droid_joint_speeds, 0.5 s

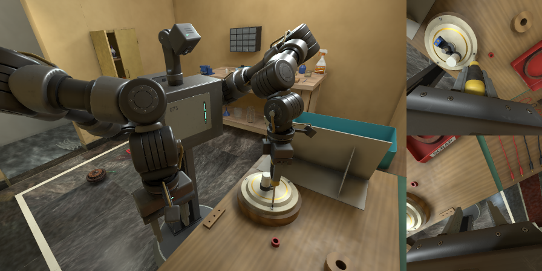R joints 135 33 -126 111 -69 31 -18, 490 -271 247, 1 0 -100, 0 -100 0, 56. L joints 125 7 -112 96 -69 32 46, 508 66 233, 0 0 -100, 75 -66 0, 29. Torso joints 689. Base. Camera 783 -356 634, -74 47 -48, 57 82 -7

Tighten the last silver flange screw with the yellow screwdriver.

[0.00, 0.00, 0.00, 0.00, 0.00, 0.00, 0.00, 0.49, -0.02, -0.01, 0.00, -0.06, -0.03, 0.01, 2.19, 1.00, 0.000, 0.000, 0.000, 0.000]
